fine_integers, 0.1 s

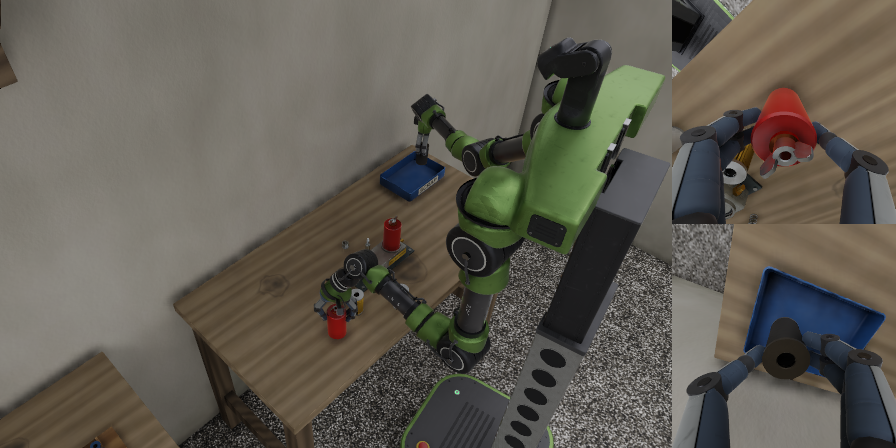R 634 -593 955, 1 0 -100, -28 96 0, 38, tips 0 -27 145, 12 28 146, -12 28 146. L 465 218 909, 0 1 -100, 77 64 0, 50, tips 0 34 145, 12 -32 146, -12 -33 146. Base. Camera -148 1029 2304, 42 -57 -70, -81 -58 -2
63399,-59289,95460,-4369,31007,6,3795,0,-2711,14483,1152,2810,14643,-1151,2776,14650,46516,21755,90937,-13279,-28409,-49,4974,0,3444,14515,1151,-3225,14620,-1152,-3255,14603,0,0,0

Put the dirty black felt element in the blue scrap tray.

63347,-59161,93018,-4369,31006,10,2292,0,-1463,14183,1152,1795,14426,-1151,1794,14443,46501,21762,91004,-13282,-28416,-27,3495,0,1375,14064,1151,-1517,14216,-1151,-1415,14133,-5,1,-2
